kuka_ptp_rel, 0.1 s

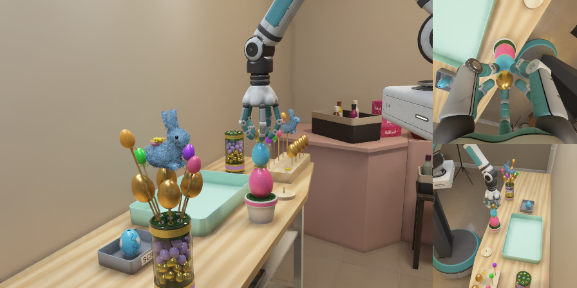R joints 35 29 113 0 38 -168, 460 -281 280, 0 0 -100, -68 73 0, 43, tips 0 -30 147, 28 -9 147, 17 24 147, -17 24 146, -28 -9 146. Torso joints 827. Base. Camera 462 848 507, 12 -97 -22, -99 -11 -4

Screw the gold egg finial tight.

PTP_REL {A1 -0.01, A2 -0.10, A3 -0.05, A4 -0.04, A5 0.20, A6 0.45}
GRIP(35.2)
SET_thumb({thumb_x 0.0, thumb_y 2.0, thumb_z 0.0})
SET_index({index_x -2.0, index_y 0.0, index_z 0.0})
SET_middle({middle_x -1.0, middle_y -1.0, middle_z 0.0})
SET_ring({ring_x 0.0, ring_y -2.0, ring_z 0.0})
SET_little({little_x 1.0, little_y 0.0, little_z 0.0})
